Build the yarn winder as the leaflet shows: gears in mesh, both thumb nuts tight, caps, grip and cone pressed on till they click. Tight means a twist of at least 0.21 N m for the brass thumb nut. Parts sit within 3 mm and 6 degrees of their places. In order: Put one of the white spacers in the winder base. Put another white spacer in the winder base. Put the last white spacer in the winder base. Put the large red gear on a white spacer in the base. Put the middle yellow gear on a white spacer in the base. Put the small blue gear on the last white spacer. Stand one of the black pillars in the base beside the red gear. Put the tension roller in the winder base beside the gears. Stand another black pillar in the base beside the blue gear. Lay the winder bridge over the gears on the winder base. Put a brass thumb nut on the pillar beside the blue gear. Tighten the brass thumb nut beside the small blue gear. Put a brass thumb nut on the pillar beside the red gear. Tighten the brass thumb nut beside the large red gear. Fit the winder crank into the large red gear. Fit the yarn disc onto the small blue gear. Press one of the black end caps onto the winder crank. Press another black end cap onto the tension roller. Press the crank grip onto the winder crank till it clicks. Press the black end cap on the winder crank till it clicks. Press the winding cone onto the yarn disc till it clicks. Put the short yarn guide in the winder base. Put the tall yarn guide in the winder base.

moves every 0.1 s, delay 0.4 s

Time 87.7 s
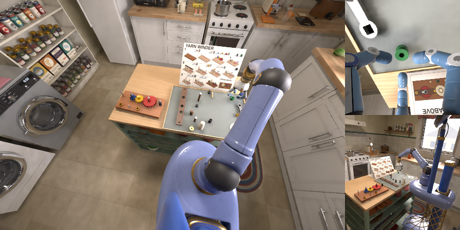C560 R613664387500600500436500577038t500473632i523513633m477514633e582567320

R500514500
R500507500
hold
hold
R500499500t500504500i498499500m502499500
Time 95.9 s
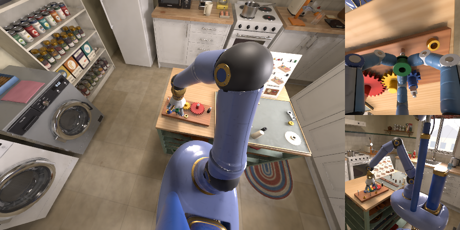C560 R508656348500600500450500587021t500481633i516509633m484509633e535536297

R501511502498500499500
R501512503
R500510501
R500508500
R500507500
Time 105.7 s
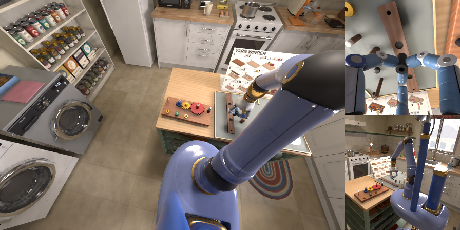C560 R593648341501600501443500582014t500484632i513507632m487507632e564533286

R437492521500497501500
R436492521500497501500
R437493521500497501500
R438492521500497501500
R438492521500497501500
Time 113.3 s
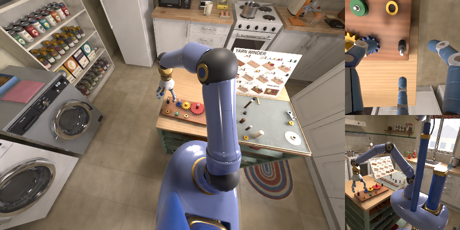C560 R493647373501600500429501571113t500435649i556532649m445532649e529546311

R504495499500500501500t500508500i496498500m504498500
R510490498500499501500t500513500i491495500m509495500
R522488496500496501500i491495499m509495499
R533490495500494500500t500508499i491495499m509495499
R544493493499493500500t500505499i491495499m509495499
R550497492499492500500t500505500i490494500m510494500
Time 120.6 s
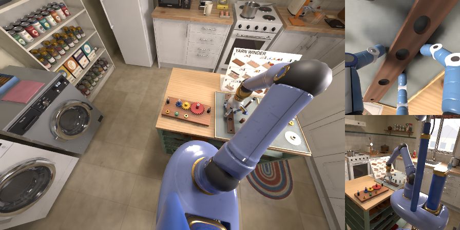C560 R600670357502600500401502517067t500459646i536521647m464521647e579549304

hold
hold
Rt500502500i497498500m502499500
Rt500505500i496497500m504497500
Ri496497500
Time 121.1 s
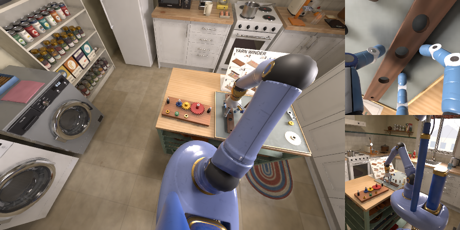C560 R599670357514599498402514517066t500459646i535521647m465520647e572547307

Rt500505500i496497500m504497500
Rt500499500i499499500m504497500
Rt500499500m504497500
Rm505497500
Rm505497500
Rt500504499i495497499m504497499
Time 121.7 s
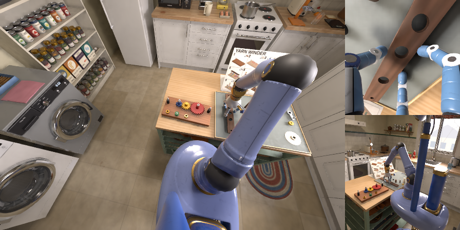C560 R599670357514599497402515517058t500463647i532518647m468518647e572547307

Rt500511497i487493496m510493496
Rt500517495i480489493m517489492
Rt500518495i483489493m517488492
Rt500521494i489488495m513487493
Rt500519495i491490496m511489495
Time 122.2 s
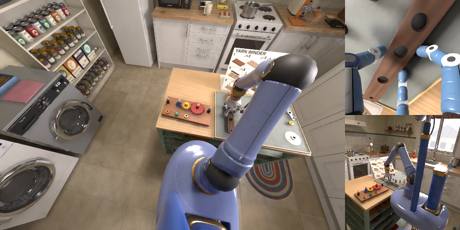C560 R599670357514599498402515517054t500462647i530517646m473517647e572547307

R500501500m508489495
Ri493489495
hold
R500501500
R500499500m505488496
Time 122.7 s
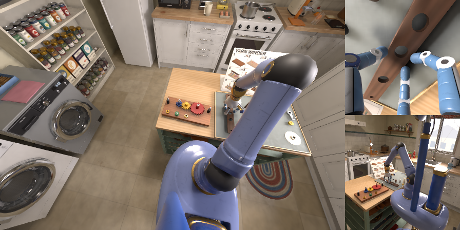C560 R599669357515599498402515517037t500464646i516515643m486515643e572547307

R500497500
R500495500
R500494500i494490496m507489495
hold
hold
hold
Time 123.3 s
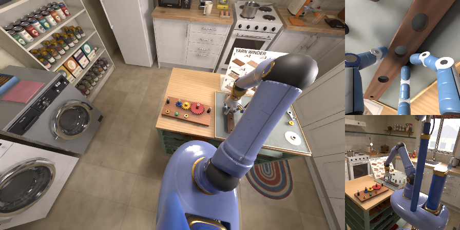C560 R599669357514599498402515517036t500464646i514515643m487515643e572547307

R500495500500500502500
R500490500501500505500
R501489499502500509500
R501489499502501512500
R499483500501502509500
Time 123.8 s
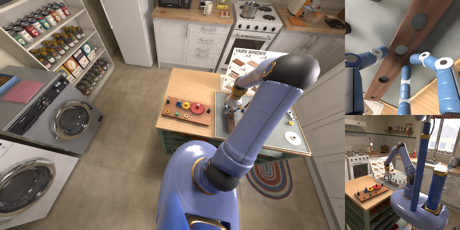C560 R599668357514599498402514517035t500464646i514515643m488516643e571546306

R495477501501504504500
R487471502501508501500
R479469503500514500500
R470472504499521500500
R461477506500526500500
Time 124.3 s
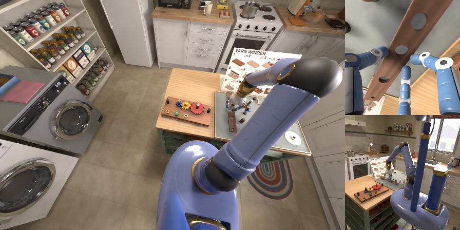C560 R599662357501600499402501518035t500464646i514515643m488516643e577545300

R456484506500530501500i495489496m505487495
R453489506500532501500
R451492507500533501500
R450492507500534501500
R451492507500534501500
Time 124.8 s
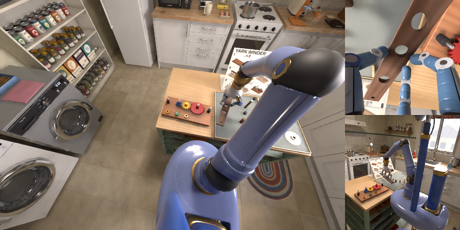C560 R584647359501600500414500551035t500464646i514515643m488516643e566537295

R452493507500534500500
R451493507500534500500
R452493506500533501500
R455495506500531501500
R460499505500527501500
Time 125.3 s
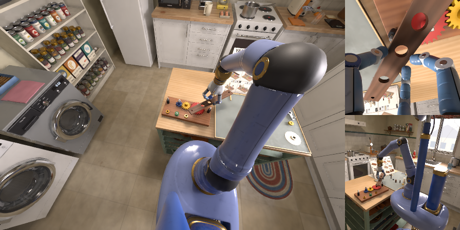C560 R559642363500600500458500591035t500464646i514515643m487516643e554534295

R467503505500523501500
R475505503500518501500
R484508502500512500500
R491510501500506500500
R496507501
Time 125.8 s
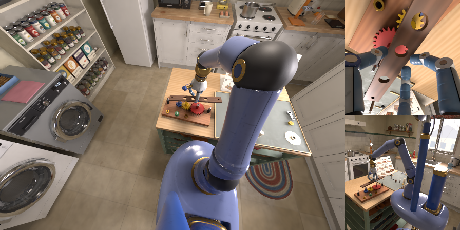C560 R536641366500600500511500599035t500464646i514515643m487516643e544535296

R499503500500501501500
hold
hold
R500503498506500499500
R500506497511500498500
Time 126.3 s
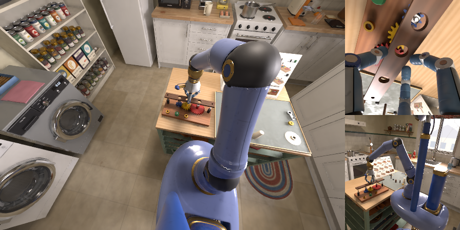C560 R529644366500600500526500596035t500464646i514515643m487516643e540536299

R499508497509500499500
R499509498
R500506500
hold
hold
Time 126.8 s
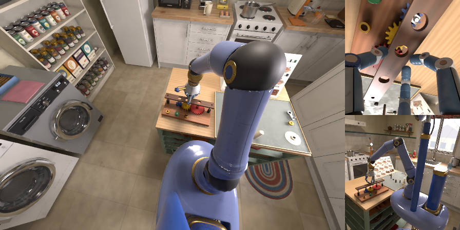C560 R529646366501600509527491596035t500464646i514515643m487516643e540535297

R501502500500500499500i496488495m504486495
R501504500
R500505500
R500504500
hold
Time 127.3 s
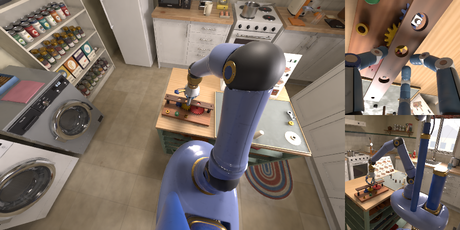C560 R529649366501599511527490596035t500464646i514515643m487516643e539535297

hold
R500500499
hold
R500500500
R500503500
R500508501499500499500
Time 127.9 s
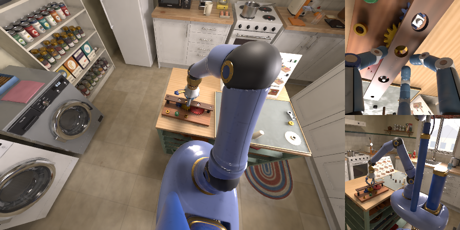C560 R529651366502599511527489596035t500464646i513515643m487515643e539536298

R500509501
R500507500
R500504499
R500501500
Ri495490496m506489495
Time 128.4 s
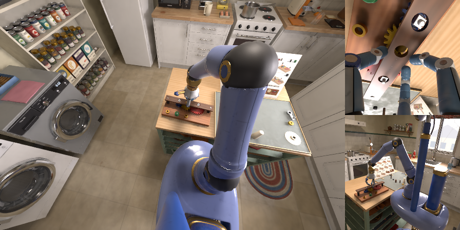C560 R529653366503599510527490596035t500464646i513515643m487515643e538536299

hold
R500500500t500522493i492488494m510487493
R500503500499500499500t500530487i482482485m519481484
R500505500t500531487i481481484m520480483
R500504500t500534485i480479483m520478482
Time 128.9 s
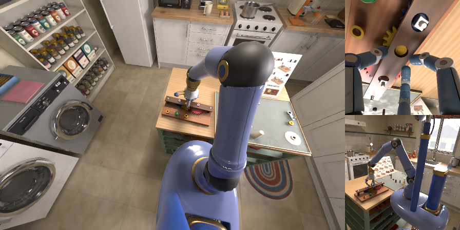C560 R529654366503599510527490596035t500464647i513515643m487515643e538537300

Rt500527490i486487490m515486489
R500500500t500509498i498495498m502495498
Rt500499500i504500501m496500501
Rt500498500m496500501
Rt500498500i505501501m495501501
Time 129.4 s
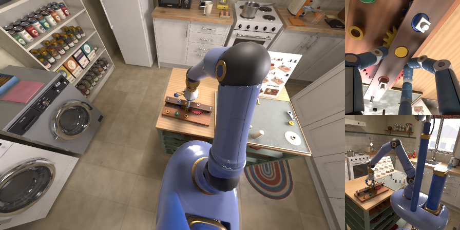C560 R529656366504600509527491596030t500465646i507516640m495516640e537538302

Rt500498500
Rt500495500i509503502m491503502
Rt500491500i519505504m480506504
Rt500493500i520504504m479504504
Rt500498500i516503503m483503503
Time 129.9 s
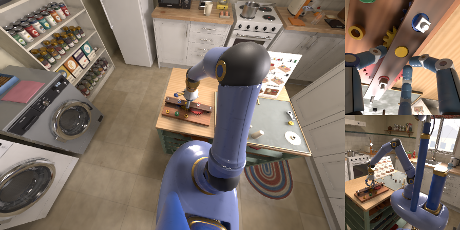C560 R529656366504600509527491596036t500462646i511517641m490517641e537538302

Rt500502500m490501501
Rt500504500i505500501
Rm497500500
hold
hold
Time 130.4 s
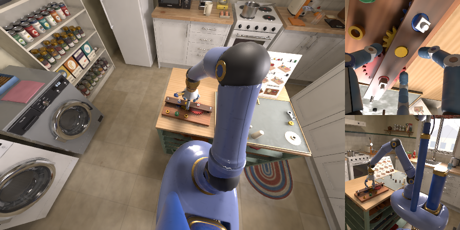C560 R529656366504600509527491596066t500454646i532521646m468521646e537538302

R500494500
R500488500
R500485500
R500486500
R500492500
hold
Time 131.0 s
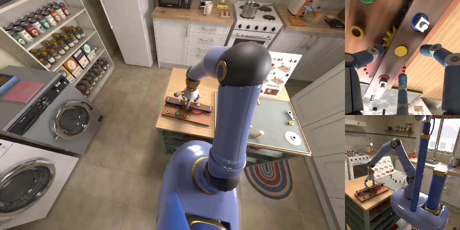C560 R529655366504600509527491596067t500458646i536521647m464521646e538538301

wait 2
Rt500494502i506503502m494503502
Rt500482503i517510503m483509503
R500499500t500470502i527516501m474515502
Rt500468498i528516498m472516498
Rt500479497i520511497m480511497
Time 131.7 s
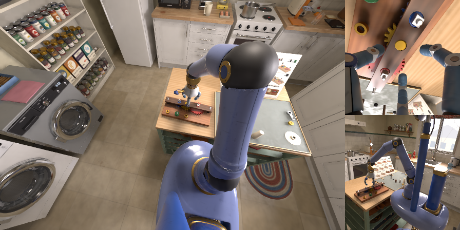C560 R529650366504600509527491596068t500458646i536521647m464521646e538536298

Rt500489498
Rt500496499m496502499
hold
Rt500506500i498499500m502499500
R501498500496499502500t500513500i493496500m508496500
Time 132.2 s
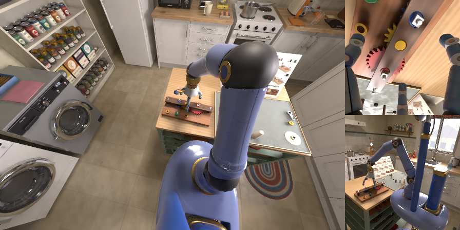C560 R529650366504600509527491596140t500422647i567539648m433539648e538536298

R501495500493499503500t500512500i490495500m510494500
R502492500493499503500t500509499i491495499m510495499
R504489498496499502500t500506499i491495499m509495499
R510487493498496501500t500505500i491495500m510494500
R517486489499493500500t500505500i490494500m511494500
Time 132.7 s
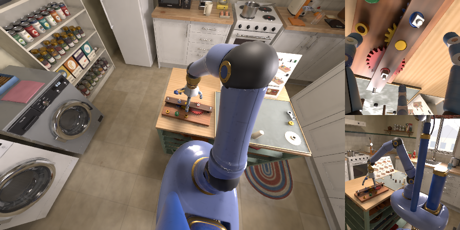C560 R529650366504600508527491596142t500421647i569540647m431540647e539536299

R525490483500489499500t500505500i489494500m511493500
R532494479500486499500t500507500i490494500m510494500
R536500476500484500500t500508500i490494500m511494499
R537504477499484500500t500508500i490494497m511494495
R538507476499484500500t500508500i490494493m510494491
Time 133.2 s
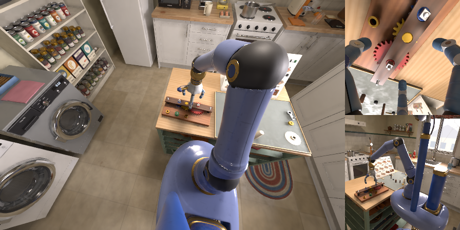C560 R533644363500600500521500598107t500436647i553531647m449530647e542535297

R537508476500484500500t500508500i490494489m511494487
R537508475500484499500t500510498i489494489m510494491
R537508476499484499500t500512493i490495493m504498495
R537509476499484499500t500512490i496498497m503498499
R537509476500484500500t500512489i498499499m503498500
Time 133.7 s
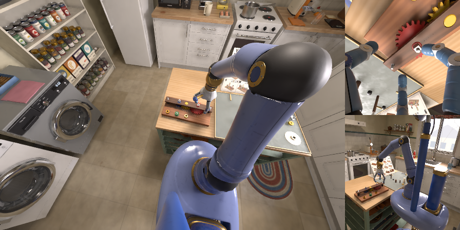C560 R549644353500600500496500600077t500447646i538522645m464521643e548531288

R537508475500484499500t500511493i498499500
R537508476499484499500t500507500i492495497m506496497
R537509476499484499500t500495504i499499500m501500500
R537509476500484500500t500498499i501500500
R537509475500484500500t500500496
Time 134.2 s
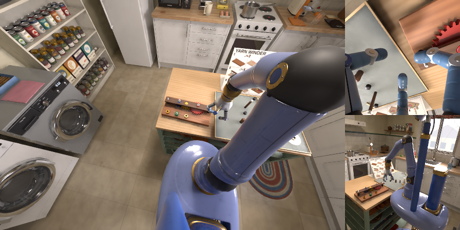C560 R571649339499600501464499593045t500466637i525515633m475515633e554529283

R537509475500484499500t500504496
R537509476500484499500m499500500
R537509476500483499500t500504499i497499499m502498499
R536510477499484499500t500501500i500501500m499500500
R533511478499485499500i501500500
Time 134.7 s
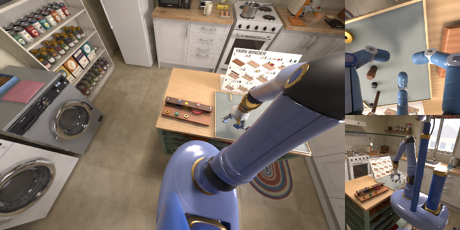C560 R590654327499600501439499579039t500470634i523513633m477513633e561530281

R528511482500488499500i501500500m499501500
R523510485500491499500i501500500
R515510490500494499500
R508509494500496499500
R504505498
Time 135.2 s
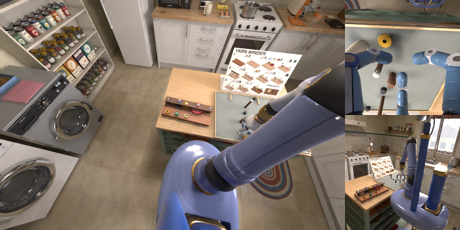C560 R607658316499600500420499561037t500473632i522513632m477513632e572533280

hold
R500500500500500500500
hold
hold
R499505500
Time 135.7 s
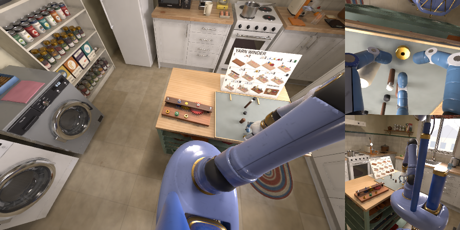C560 R616664310500600501413500549038t500473633i524513632m477514632e578535280

R499511500
R499518500499500500500
R500521499
R500518500
R500513500
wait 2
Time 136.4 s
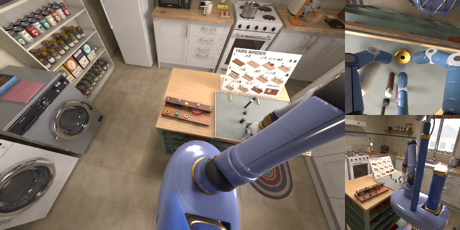C560 R616668310500600500413500549038t500473633i524513632m477514632e581537282

hold
R500500500t500505500i496498500m504497500
hold
Rt500505500i496498500m504497500
Rt500503500i496498500m504498500
Rt500503500i496498500m504498500
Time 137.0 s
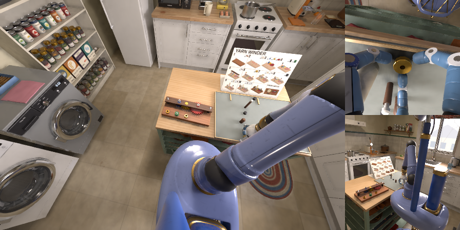C560 R616674310500600500413500549038t500473633i523513632m477514632e584540285

Rt500503500i500500501m504498500
Rt500502498i496497497m504498497
Rt500508494i486492490m513493490
Rt500511492i482490487m517490487
Ri484491489
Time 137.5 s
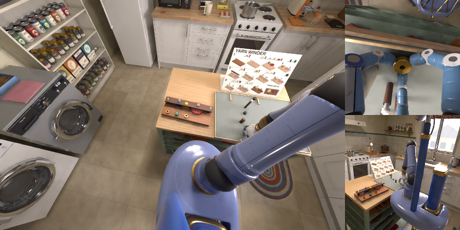C560 R616674310500600500413500549026t500479633i519511633m482510633e584540285

hold
Ri485492490
Rt500510494m515492490
hold
hold
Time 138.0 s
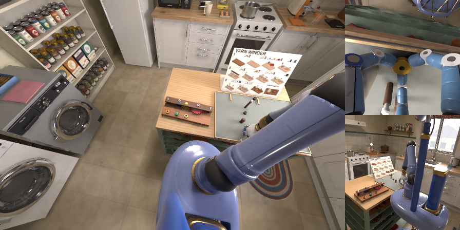C560 R616674310500600500413500549023t500480631i517509631m483509631e584540285

R499490500
R497480501500499500500
R488468506500494500500
R478462512500487500500
R464465519500480500500t500511493i484492489m516491488
R453474524500474500500t500513492i482491487m518489486
R447484528500471501500t500514491i480489485m520488484
R445490529500469501500t500515490i479489483m521488483
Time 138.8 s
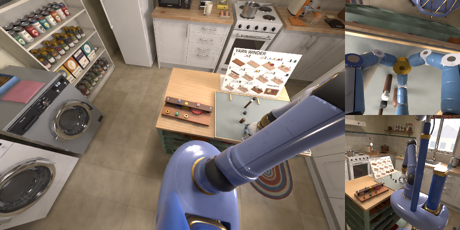C560 R614666311500600500412500547023t500480631i517509631m484509631e578536282

R444493530500469501500i479489484
R443495530500468501500
R443495530500468501500
R443495530500469501500
R443495530500469501500
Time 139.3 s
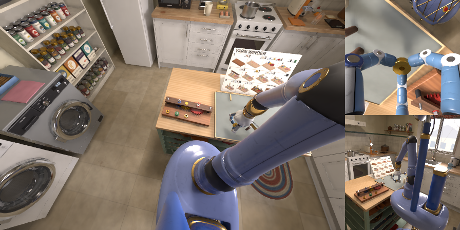C560 R590654323501600500400501503022t500481631i516509631m483509631e563529277

R443495531500468501500
R443495531500468501500
R443496530500469501500
R442496530500469501500
R442495530500468501500
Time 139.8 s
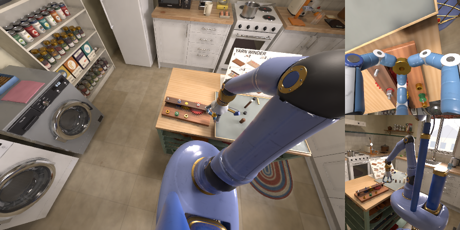C560 R561651338501600500414501449022t500481631i516509630m483509631e557529282

R444495530501468502500
R443495530501468501500e488516530
R444495530501469501500e485519532
R444496529500470501500e484522533
R450499526500473501500
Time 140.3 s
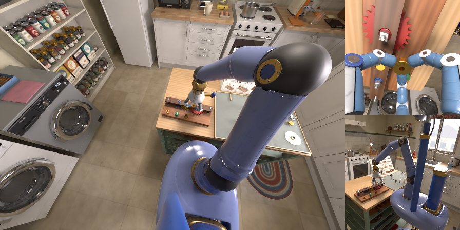C560 R531649353501600499455500410022t500481631i516509630m483509631e553534295

R456502523501476501500
R469505517501483501500i480490485m523489482
R481507510501489500500
R492505505501495500500
Rt500511493i484492490m519490487
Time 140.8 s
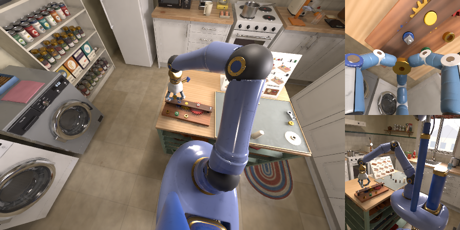C560 R502647368501600499509499400022t500481631i516509630m483508631e546545312

R501500500501500501500t500509495i486494492m516492489
hold
hold
R500507500
R501515500499500500500
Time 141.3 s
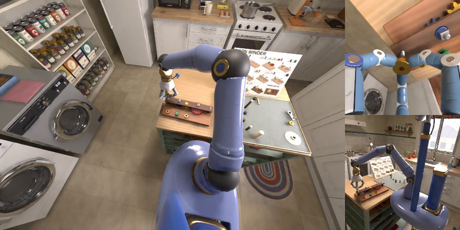C560 R493649373501600500527499404022t500481631i516509630m483509631e542551318

R501516500
R500511500
R500505500
hold
hold
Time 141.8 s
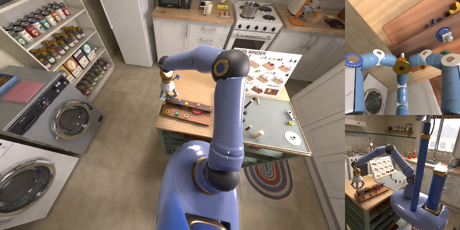C560 R493652373500600500527500404022t500480631i516509631m483509631e542552319

hold
R500502499
R500505499500504500500
R500504500500525500500
R500501500500547500500
R499500499500560500500t500511494i484492489m517491488
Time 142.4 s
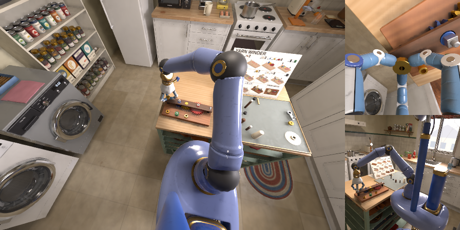C560 R493655373500600499527499404022t500480631i516509631m483509631e542553320

R499500500500562500500t500513492i482491486m519490485
R499500500500562500500t500514491i480490484m521489483
R499500500500562500500t500515490i479490484m522488482
R499500500500562500500
R499499500500562500500
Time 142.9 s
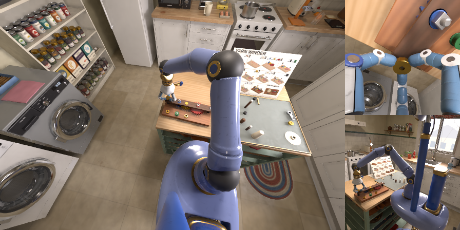C560 R493657373500600499472499404022t500480631i517509631m483509631e538552319

R499499500500562500500
R499499500500562500500
R499499500500561500500
R500499500500562500500
R500499500500562500500
